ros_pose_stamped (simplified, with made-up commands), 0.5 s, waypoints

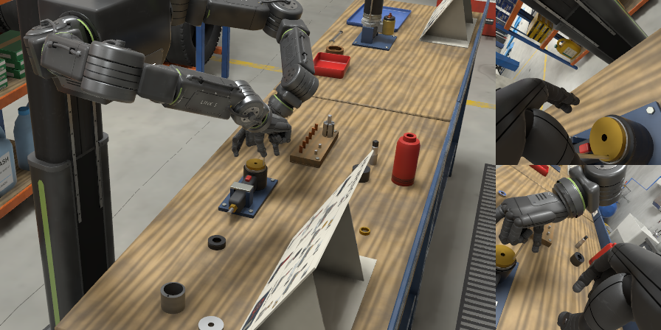R 469 18 193, -1 17 -99, 22 96 16, 15, tips 13 20 104, 13 59 105, 5 36 62, -8 34 55, -18 33 50. L 379 130 107, 11 -18 -98, 86 51 0, 81, tips 13 10 103, 20 -89 104, 5 -89 105, -8 -34 55, -18 -33 50. Base. Camera 1070 -1224 920, -41 77 -49, 87 48 4
right_pose: {position: {x: 0.4690, y: 0.0181, z: 0.1928}, orientation: {x: -0.109, y: -0.990, z: -0.085, w: 0.017}}
right_gripper: {position: 0.0147}
right_thumb: {thumb_x: 0.0127, thumb_y: 0.0204, thumb_z: 0.1041}
right_index: {index_x: 0.0128, index_y: 0.0588, index_z: 0.1049}
right_middle: {middle_x: 0.0055, middle_y: 0.0364, middle_z: 0.0622}
right_ring: {ring_x: -0.0080, ring_y: 0.0336, ring_z: 0.0552}
right_little: {little_x: -0.0177, little_y: 0.0329, little_z: 0.0504}
left_pose: {position: {x: 0.3791, y: 0.1303, z: 0.1075}, orientation: {x: 0.494, y: 0.863, z: -0.050, w: 0.093}}
left_gripper: {position: 0.0806}
left_thumb: {thumb_x: 0.0128, thumb_y: 0.0104, thumb_z: 0.1030}
left_index: {index_x: 0.0202, index_y: -0.0893, index_z: 0.1042}
left_middle: {middle_x: 0.0050, middle_y: -0.0888, middle_z: 0.1053}
left_ring: {ring_x: -0.0080, ring_y: -0.0340, ring_z: 0.0550}
left_little: {little_x: -0.0179, little_y: -0.0328, little_z: 0.0501}
base: {forward: 0.0000, left: 0.0000, turn_left: 0.000}

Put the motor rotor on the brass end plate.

right_gripper: {position: 0.0149}
right_thumb: {thumb_x: 0.0128, thumb_y: 0.0206, thumb_z: 0.1042}
right_index: {index_x: 0.0127, index_y: 0.0587, index_z: 0.1048}
right_middle: {middle_x: 0.0055, middle_y: 0.0365, middle_z: 0.0624}
right_ring: {ring_x: -0.0080, ring_y: 0.0341, ring_z: 0.0543}
right_little: {little_x: -0.0175, little_y: 0.0330, little_z: 0.0500}
left_pose: {position: {x: 0.3806, y: 0.1416, z: 0.1554}, orientation: {x: 0.475, y: 0.874, z: -0.047, w: 0.089}}
left_gripper: {position: 0.0564}
left_thumb: {thumb_x: 0.0129, thumb_y: -0.0078, thumb_z: 0.1045}
left_index: {index_x: 0.0202, index_y: -0.0747, index_z: 0.1048}
left_middle: {middle_x: 0.0050, middle_y: -0.0754, middle_z: 0.1049}
left_ring: {ring_x: -0.0080, ring_y: -0.0340, ring_z: 0.0552}
left_little: {little_x: -0.0175, little_y: -0.0328, little_z: 0.0493}
base: {forward: 0.0001, left: 0.0001, turn_left: 0.000}
